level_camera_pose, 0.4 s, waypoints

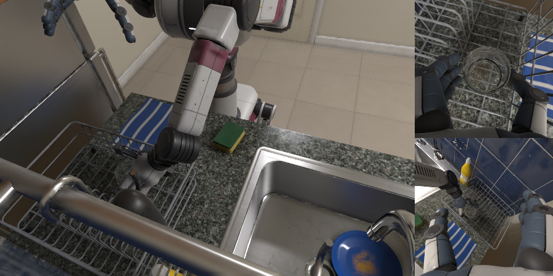R -255 251 500, 1 53 -85, -86 -43 -28, 126, tips 0 -75 145, 23 74 147, 0 74 147, -23 74 147. L -262 600 366, -69 71 13, 19 1 98, 81, tips 0 51 145, 23 -48 147, 0 -48 147, -23 -48 147. Camera 675, -7 78 63, 100 9 0
R436563375501553415414457472126t500500500i500500500m500500500r500500500 L434650341431571513519501598081t500500500i500500500m500500500r500500500

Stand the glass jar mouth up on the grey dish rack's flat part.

L439637340431571513519500598081t500499500r500499500
